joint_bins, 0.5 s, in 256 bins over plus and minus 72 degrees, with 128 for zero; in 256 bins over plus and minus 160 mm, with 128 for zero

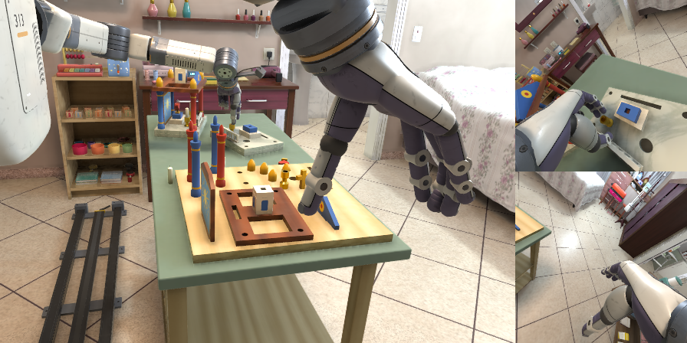R joints 5 110 -2 116 -89 51 -149, 484 -419 287, 0 0 -100, 100 0 0, 96, tips 15 -12 123, 21 106 124, 4 106 125, -13 107 122, -28 104 102. L joints 63 65 -72 77 41 -78 91, 581 592 87, 4 3 -100, -28 -96 -4, 38, tips 15 -20 124, 24 -73 126, 6 -73 125, -10 -40 66, -22 -39 60. Torso joints 672. Base. Camera 294 -704 439, 26 89 -38, 96 -26 5

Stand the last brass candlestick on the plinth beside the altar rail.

128 128 128 128 128 128 128 255 128 128 128 128 128 128 128 128 128 128 128 128 128 128 128 133 120 124 150 126 113 137 100 128 128 128 128 128 128 128 128 128 128 128 128 128 128 128 127 128 128 128
